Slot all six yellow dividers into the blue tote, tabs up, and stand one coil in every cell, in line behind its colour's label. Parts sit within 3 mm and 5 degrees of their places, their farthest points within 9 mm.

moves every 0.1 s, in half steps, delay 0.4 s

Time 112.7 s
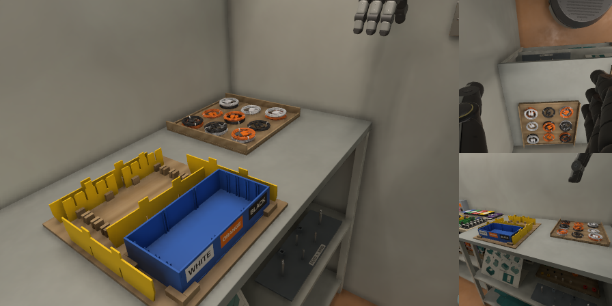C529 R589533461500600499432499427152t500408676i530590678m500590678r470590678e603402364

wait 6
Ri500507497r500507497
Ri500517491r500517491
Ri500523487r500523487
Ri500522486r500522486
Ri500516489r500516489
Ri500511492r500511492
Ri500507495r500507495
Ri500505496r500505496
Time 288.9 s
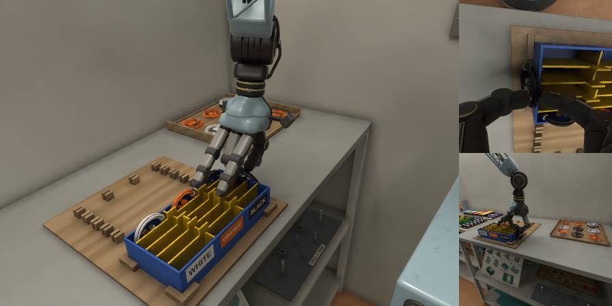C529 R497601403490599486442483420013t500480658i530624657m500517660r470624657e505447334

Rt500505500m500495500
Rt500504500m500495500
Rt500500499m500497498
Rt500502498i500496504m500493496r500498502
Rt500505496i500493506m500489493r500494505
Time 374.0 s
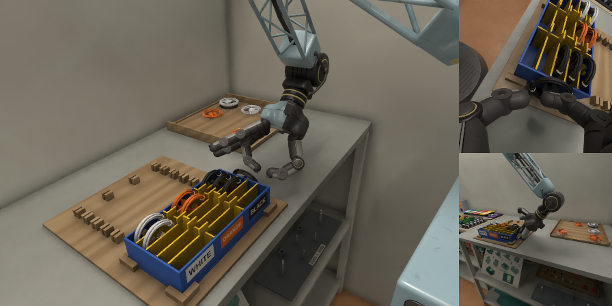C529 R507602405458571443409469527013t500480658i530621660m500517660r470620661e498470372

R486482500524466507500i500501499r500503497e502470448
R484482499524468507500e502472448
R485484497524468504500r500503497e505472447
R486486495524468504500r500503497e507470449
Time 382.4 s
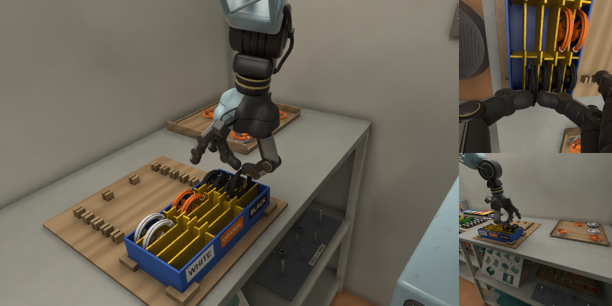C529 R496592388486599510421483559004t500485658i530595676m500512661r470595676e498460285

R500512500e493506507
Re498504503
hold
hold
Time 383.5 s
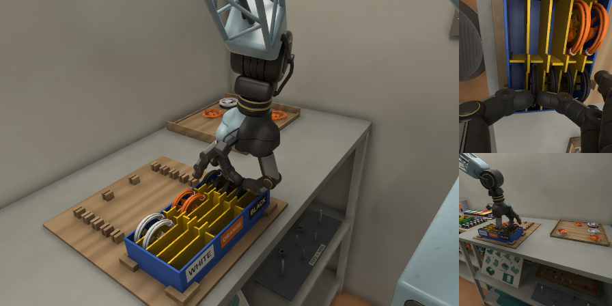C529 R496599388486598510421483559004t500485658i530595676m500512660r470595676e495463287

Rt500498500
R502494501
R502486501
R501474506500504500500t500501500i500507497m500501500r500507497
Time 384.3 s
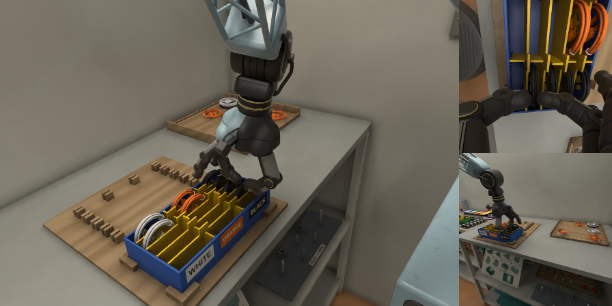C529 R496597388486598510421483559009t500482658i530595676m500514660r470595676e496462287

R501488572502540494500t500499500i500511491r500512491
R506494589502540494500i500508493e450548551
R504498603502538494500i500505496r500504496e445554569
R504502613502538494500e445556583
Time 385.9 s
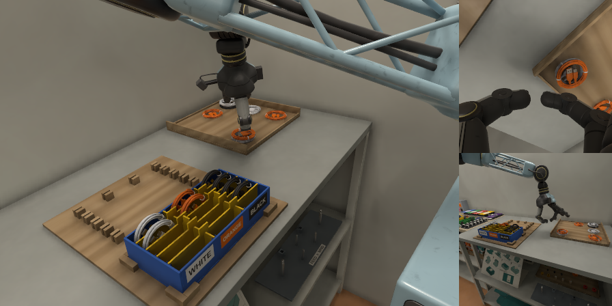C529 R499594460512598515494486599013t500481658i530625657m500517660r470625657e472498342

R504518617504530498500e530558608
R503518614504530498500e537558611
R503520614504530498500e546558612
R503520607504532498500
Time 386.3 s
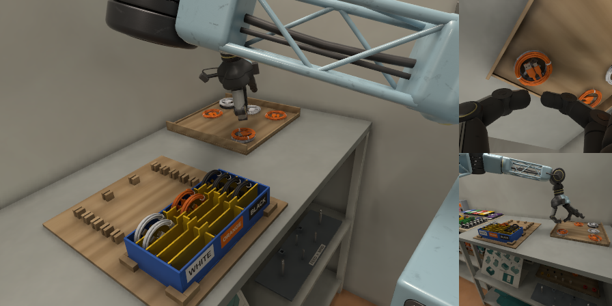C529 R501597483517598513514485598013t500481658i530625657m500517660r470625657e475510364

R504520603504532498500
R502520592504532498500
R501520583504532498500
R502516564504526498500
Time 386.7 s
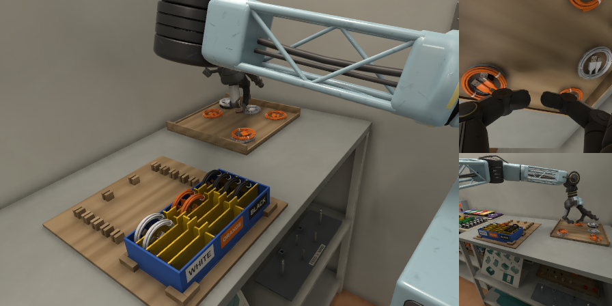C529 R502601507523597510534483592013t500481658i530625657m500517660r470625657e484522388

R502510546503518499500
R498504523502510501500
hold
hold
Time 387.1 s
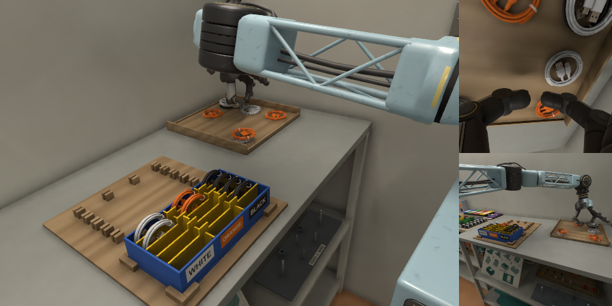C529 R503606524528596505554480582013t500481658i530625657m500517660r470625657e500531408

hold
R500500500
R502502501
R502508501
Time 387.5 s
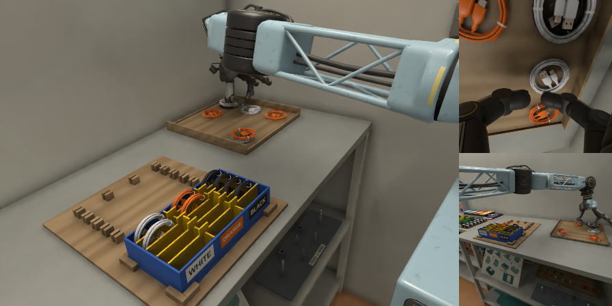C529 R503607529529596504559479578013t500481658i530625657m500517660r470625657e504532413

R503518502e502514501
R503530502e502522501
R503538502e502526501
R504536501
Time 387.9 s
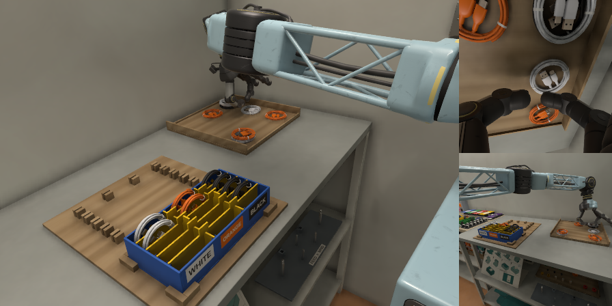C529 R503607529529596504559479578013t500481658i530625657m500517660r470625657e504532413

R502528501
R500520500
R500512500
hold
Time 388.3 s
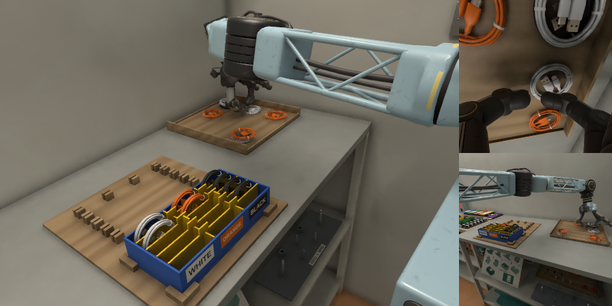C529 R504613529529596504559479578013t500481658i530625657m500517660r470625657e504537413

hold
Rt500501500
Rt500504500m500496500
Rt500505500
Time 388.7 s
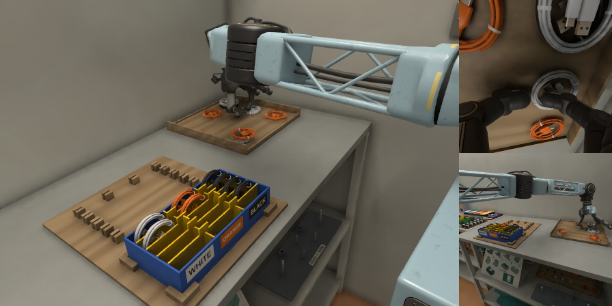C529 R504616529529596504559479578013t500481658i530625657m500517660r470625657e505538413

Rm500495500
R500502500t500499500m500496501
Rt500499500m500500501
Rt500502498i500499501m500496498r500497502
Ri500496503r500495505
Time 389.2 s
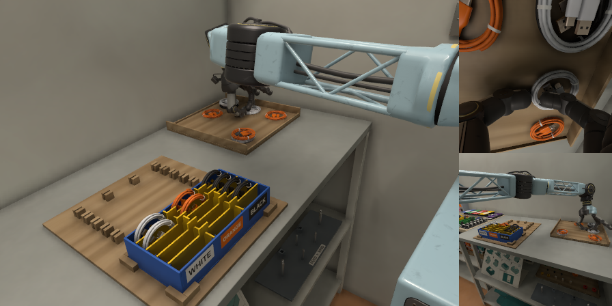C529 R504617529529596504559479578007t500484658i530625657m500514659r470625657e504538413

Rt500503498i500495504m500496498r500493506
R500496500t500504499i500495504m500495498r500493506
R501486498t500504498i500492506r500493505
R501474491498494506500i500492506m500494497r500494504
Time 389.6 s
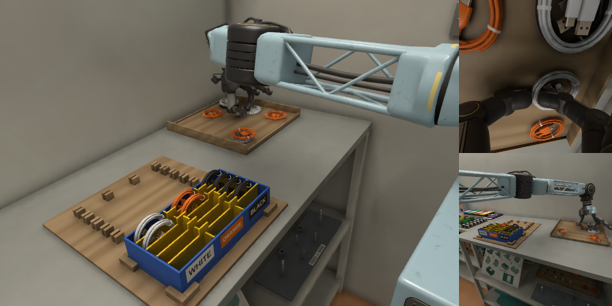C529 R504617529529596504559479578006t500484658i530624658m500513659r470623658e505538413

R501466481497486515500t500505498i500492506m500492496r500494504
R503462471497480522500t500505497i500492505r500492505
R505464462496476527500t500506497i500493505m500491495r500492505
R507466451497474529500i500493504m500490495r500492505e468428458
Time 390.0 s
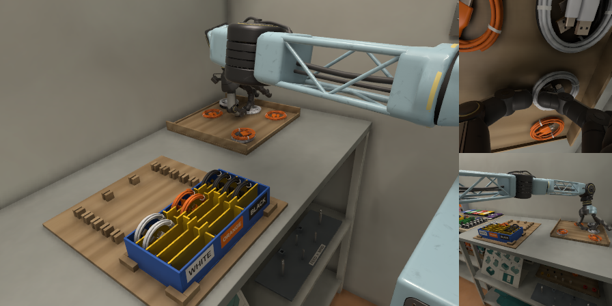C529 R504615529528596504559479578005t500484658i530616664m500513660r470615665e504536412

R508468442496474531500t500507496i500493504m500489494r500492504e475426456
R506470429496472531500m500488494r500493504
R507470417495472528500t500508496i500494503r500494503
R508474408495472528500i500494503r500495502
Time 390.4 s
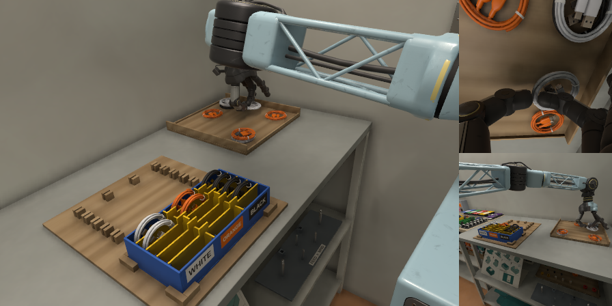C529 R504608523512599504549490587005t500484658i530607670m500513660r470606670e496522404

R508476401494474530500e497418459
R507480395492474529500i500496502m500488493r500497501e501424460
R508482391493474527500e506426463
R507484385493474527500e511428466
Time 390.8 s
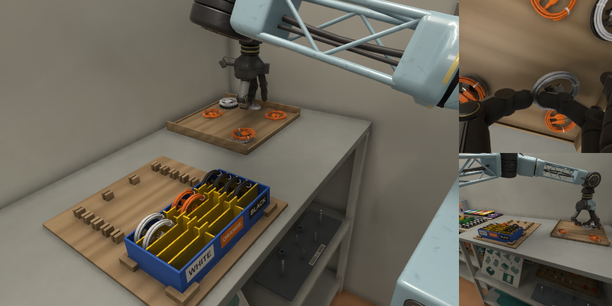C529 R505603508490599502532501595005t500484658i530600674m500513660r470599675e493504394

R508486384493474527500e515432471
R506490383492474529500e519438477
R506492383492474529500e523444482
R508494384493474527500e522452486
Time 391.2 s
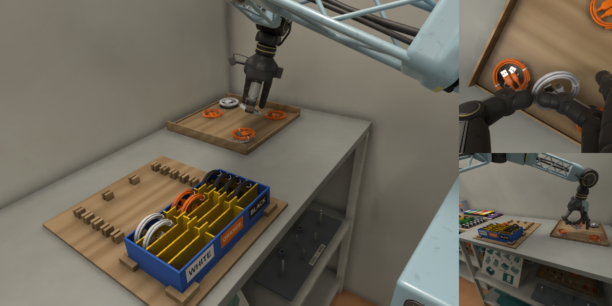C529 R506599486470595496513508599005t500485658i530596676m500513660r470595676e494489385

R508496384493472527500e521458490
R505498384493472527500e521466498
R506500387492472529500e521474505
R503504390492472529500e519484511
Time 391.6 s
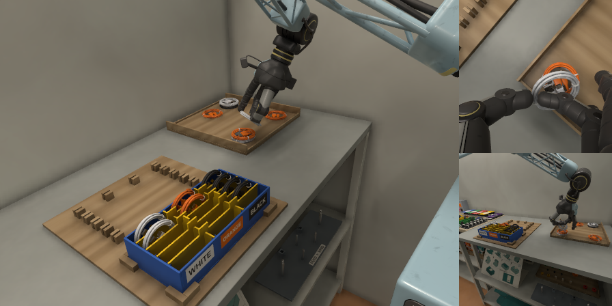C529 R507597462453587486493512599005t500485658i530595676m500513660r470595676e497477380

R504508393492472529500e517492517
R502512399494472530500e514506525
R501512403493472531500e512516532
R501516415493470531500e509526540
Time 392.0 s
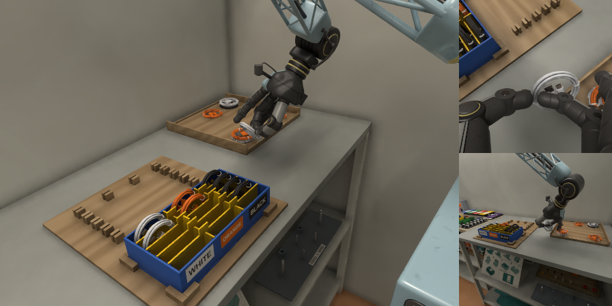C529 R507596438440576474473511596005t500485658i530595676m500513660r470595676e501470379

R500520427493470531500e507536546
R498524440494470530500e522532559
R497526449494472530500e535528566
R497526459493474527500e539526566
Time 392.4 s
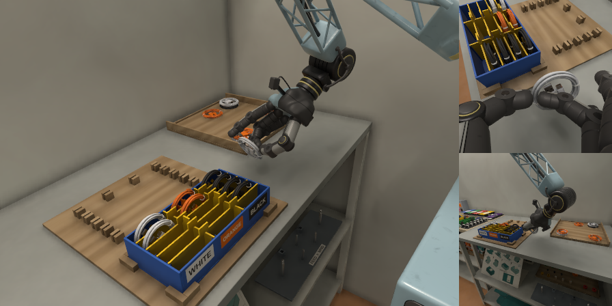C529 R507598416432561460454506588005t500485658i530595676m500513660r470595676e504472384

R497530469494480523500e537530562
R497528483495486514500e527522545
R501524496
R502514501500498500500
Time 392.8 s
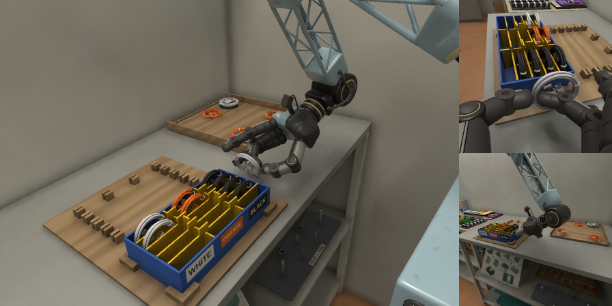C529 R506602404430545445437496577005t500485658i530595676m500513660r470595676e509477395

hold
hold
hold
hold
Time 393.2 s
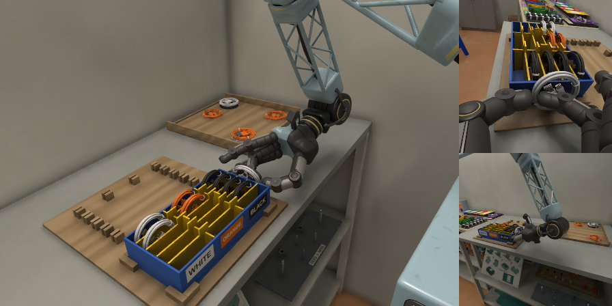C529 R506607400431537438431493572005t500485658i530595676m500513660r470595676e512481402

R500502500
hold
R500504500
R500506500
R500508500
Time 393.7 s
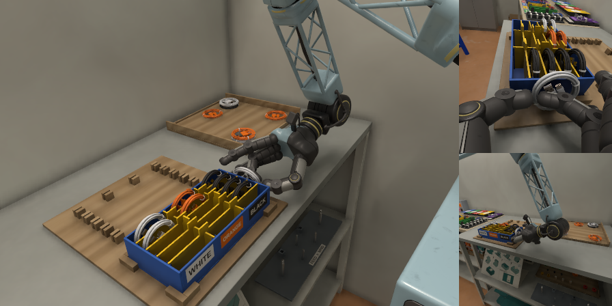C529 R506607400431538438431493572005t500485658i530595676m500513660r470595676e512481402

R500508500t500506497i500499500m500491495
Rt500502499i500499500m500497498
Rt500499500i500501500m500501500
Ri500501500
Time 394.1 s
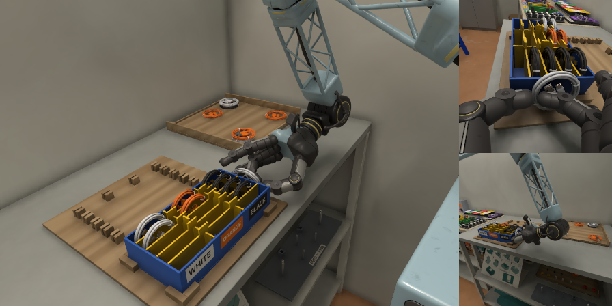C529 R506609400431538438431493572005t500485658i530595676m500513660r470595676e512482402

R500502500t500499500m500502500
Rt500498500i500501499m500502500r500502499
Rt500498500m500502500
Rt500498500i500503498r500504498
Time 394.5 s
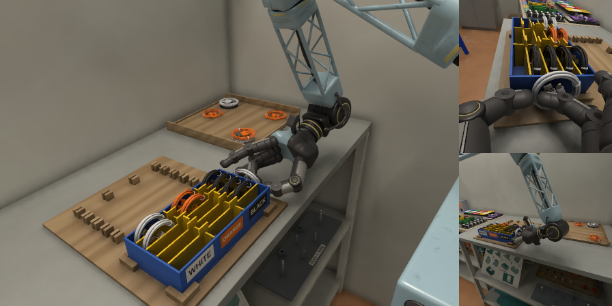C529 R506609400431538438431493572005t500484659i530596676m500513660r470595676e512483403

Ri500514492m500501500r500513493
Rt500498499i500520488m500502500r500520489
R504500501i500520488r500517489
R508498506502498501500i500515489r500514490
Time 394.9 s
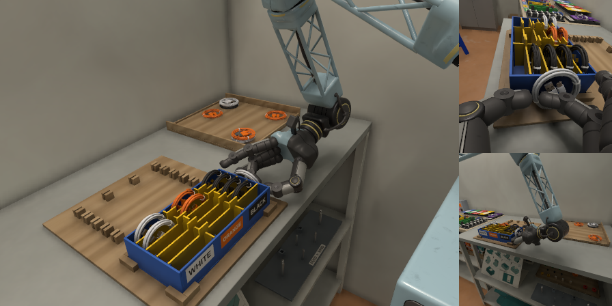C529 R506609400431538438431493572009t500483659i530596676m500515660r470596675e512483403

R512498514504496501500i500509493r500510492
R513494516509492501500i500506495r500508494
R509490516513486502500
R504484512519480504500r500502498e493478478
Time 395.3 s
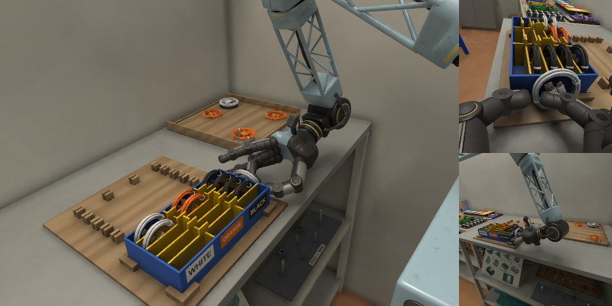C529 R506609400431538438431493572012t500481658i530617663m500517660r470615665e512483403

R500482510523474506500e487474469
R498482506525472505500
R495480507528472505500
R495480504528470505500
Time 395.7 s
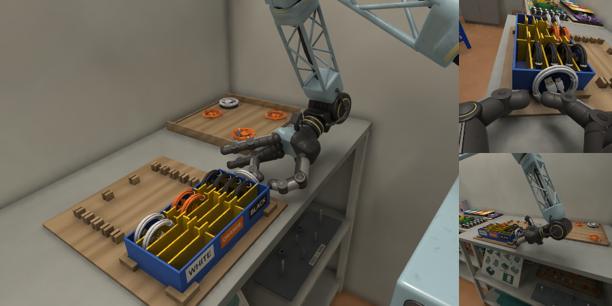C529 R509608403435542436426487566013t500481657i530625657m500517660r470624657e513480401

R493480503528470505500
R491480503527470507500e489464453
R489478502527472507500
R487482501528472505500
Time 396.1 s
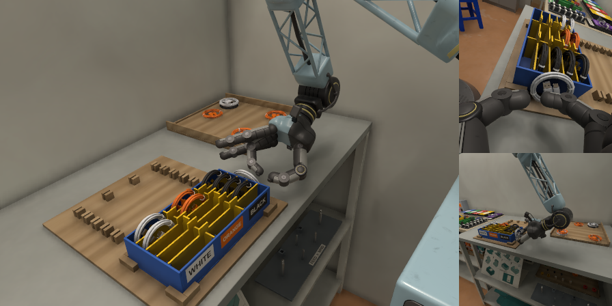C529 R508604405446551433416473547013t500481657i530625657m500517660r470625657e511473394

R487482501528472505500
R488482499528470505500
R487482498528470505500e496462443
R485482497528470505500
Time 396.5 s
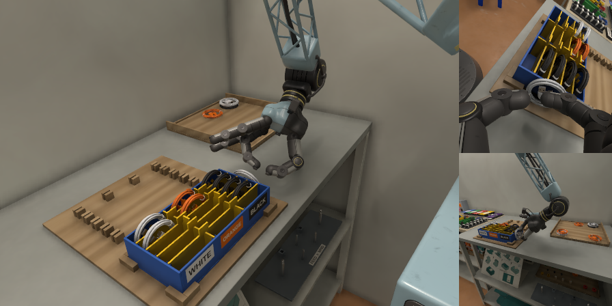C529 R507601405457562434410462523013t500481657i530625657m500517660r470625657e510465384

R485484497528472505500
R485484497527472507500
R488486496527472507500
R488486496528470505500e506466443
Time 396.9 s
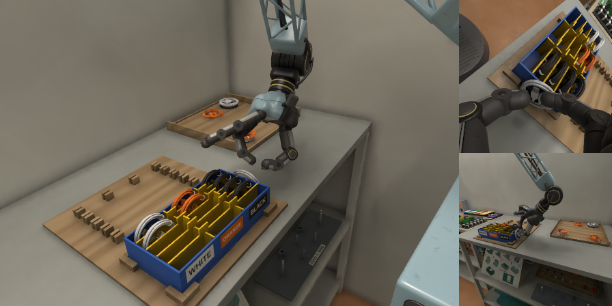C529 R505598405468573440410457496013t500481657i530625657m500517660r470625657e509457373

R486488495528470505500
R487490494528472505500
R490492493528472505500
R490492493528472505500
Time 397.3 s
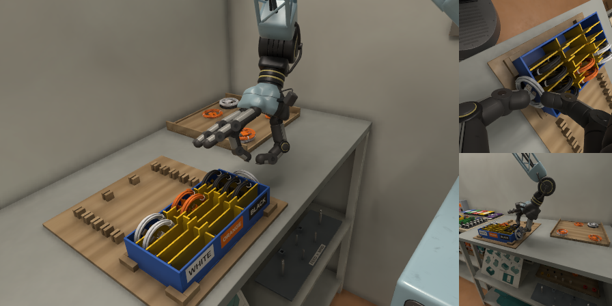C529 R502595405475582449416456470013t500481657i530625657m500517660r470625657e511449363

R490494493528472505500
R492496494527472504500e518474454
R493496495525474505500e516476460
R495498494519480504500e513482470
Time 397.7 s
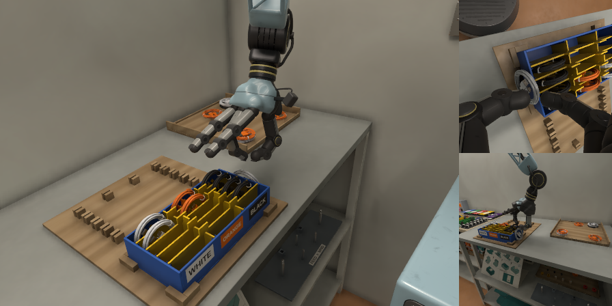C529 R500593404481590462426461445013t500481657i530625657m500517660r470625657e514443353

R497498498513488502500e511486481
R500500500
R500500500502498501500
hold
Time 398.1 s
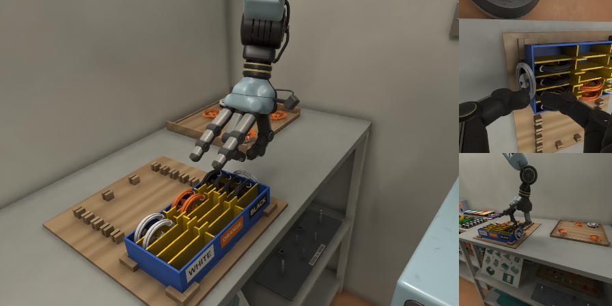C529 R498593403484595475440470426013t500481657i530625657m500517660r470625657e518438345

hold
R498506499505500496500
R497514498509502494500
R496524495511502491500
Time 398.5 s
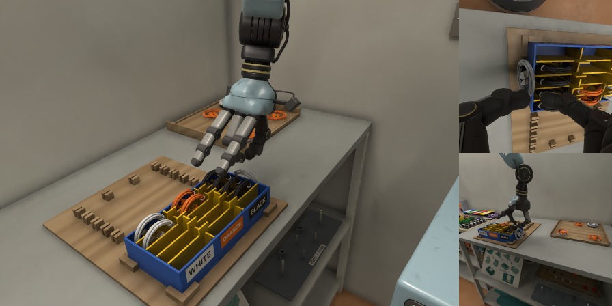C529 R498593403484596478443473422013t500481657i530625657m500517660r470625657e519437344

R498528496512502489500
R498528499
R498522499504502498500
R502516501e487510501
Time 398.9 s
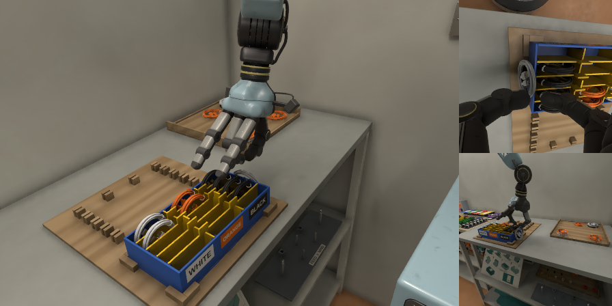C529 R498594403486597482442477422013t500481657i530625657m500517660r470625657e517438342

R503510499e491508499
Re496504499
hold
hold
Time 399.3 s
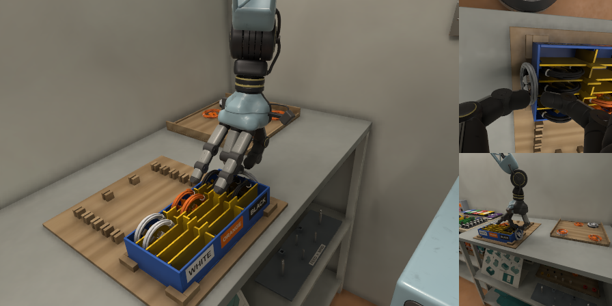C529 R497600403490599487440483422013t500481657i530625657m500517660r470625657e513440341

hold
Rt500502500m500498500
R500500500t500505500m500495500
Rm500495500
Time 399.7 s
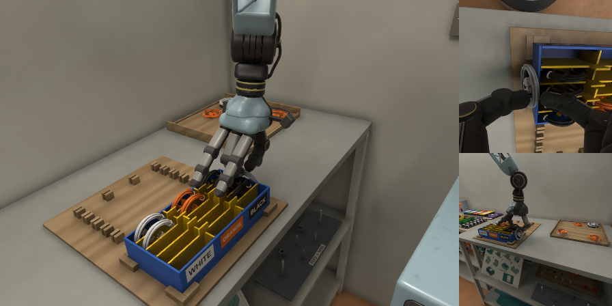C529 R498601403490599487440483422013t500481657i530625657m500517660r470625657e512441341

Rm500495500
Rt500499500m500499499
Rt500501499i500499501m500495497r500498502
Ri500497503r500494505
